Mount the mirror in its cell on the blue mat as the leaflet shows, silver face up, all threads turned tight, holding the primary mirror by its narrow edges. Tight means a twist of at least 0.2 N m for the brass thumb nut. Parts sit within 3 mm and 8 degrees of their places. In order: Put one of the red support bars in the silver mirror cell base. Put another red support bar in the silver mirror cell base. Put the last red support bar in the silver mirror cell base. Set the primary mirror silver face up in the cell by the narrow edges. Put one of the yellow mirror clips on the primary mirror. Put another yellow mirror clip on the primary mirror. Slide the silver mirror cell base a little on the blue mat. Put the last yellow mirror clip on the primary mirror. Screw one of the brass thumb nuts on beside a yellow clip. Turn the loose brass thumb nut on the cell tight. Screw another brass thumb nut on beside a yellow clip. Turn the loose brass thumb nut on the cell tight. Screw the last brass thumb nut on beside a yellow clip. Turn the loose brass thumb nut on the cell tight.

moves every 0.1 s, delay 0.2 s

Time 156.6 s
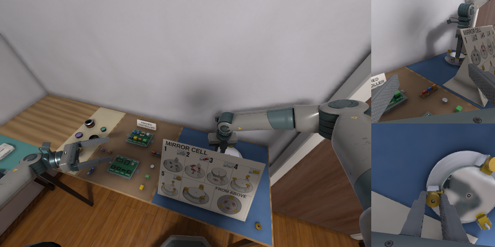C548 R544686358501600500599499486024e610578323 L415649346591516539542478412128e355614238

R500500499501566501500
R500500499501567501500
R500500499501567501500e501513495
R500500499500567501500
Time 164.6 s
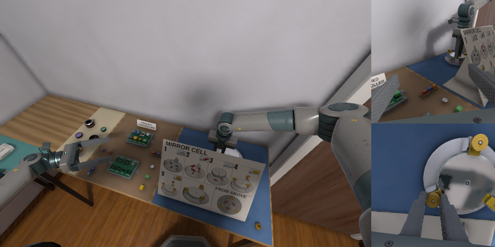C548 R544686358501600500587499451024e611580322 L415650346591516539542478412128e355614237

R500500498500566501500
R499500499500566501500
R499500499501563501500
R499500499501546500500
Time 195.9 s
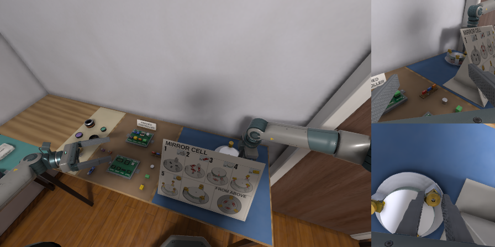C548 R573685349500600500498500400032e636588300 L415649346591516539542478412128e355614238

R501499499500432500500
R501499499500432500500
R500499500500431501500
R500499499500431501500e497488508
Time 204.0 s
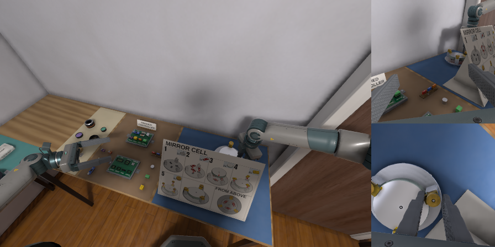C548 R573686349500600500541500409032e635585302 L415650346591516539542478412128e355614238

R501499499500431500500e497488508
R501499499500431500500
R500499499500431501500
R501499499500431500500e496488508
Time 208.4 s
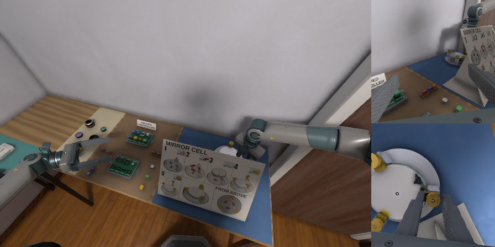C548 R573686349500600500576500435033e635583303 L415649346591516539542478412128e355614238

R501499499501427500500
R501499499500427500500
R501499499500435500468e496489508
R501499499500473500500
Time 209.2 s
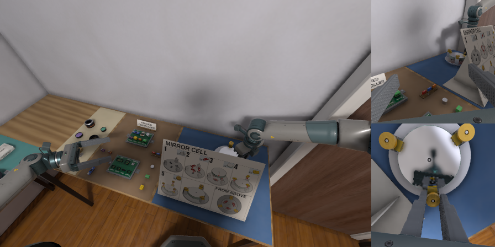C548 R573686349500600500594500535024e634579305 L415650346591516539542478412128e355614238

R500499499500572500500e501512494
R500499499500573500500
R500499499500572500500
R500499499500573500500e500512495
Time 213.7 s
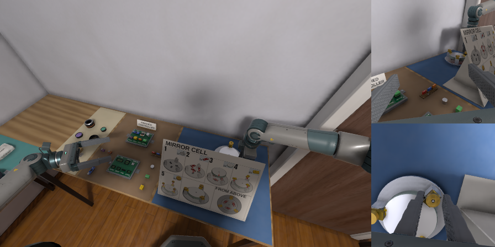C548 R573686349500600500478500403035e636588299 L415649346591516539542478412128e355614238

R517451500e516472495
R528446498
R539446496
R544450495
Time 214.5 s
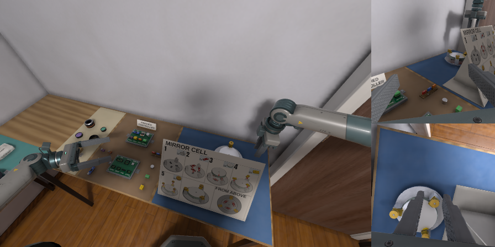C548 R589658348499600500478500403035e650572289 L415649346591516539542478412128e355614238

hold
hold
hold
hold
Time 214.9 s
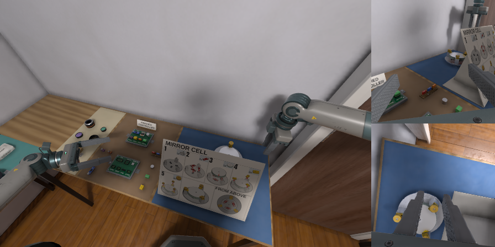C548 R594654348499600500478500403035e651570287 L415649346591516539542478412128e355614238

hold
hold
hold
hold
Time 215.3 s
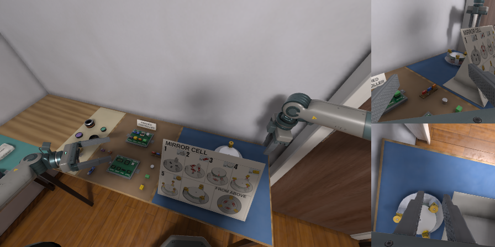C548 R594654348500600500478500403035e651570287 L415649346591516539542478412128e355614238

hold
hold
hold
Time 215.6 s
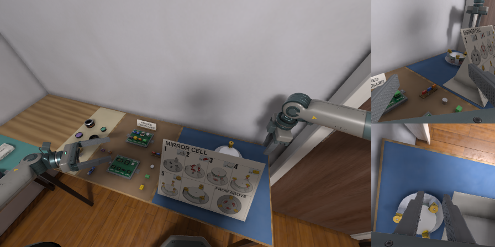C548 R594654348500600500478500403035e651570287 L415649346591516539542478412128e355614238

hold
hold
hold
hold
hold
hold
hold
R500499499
done
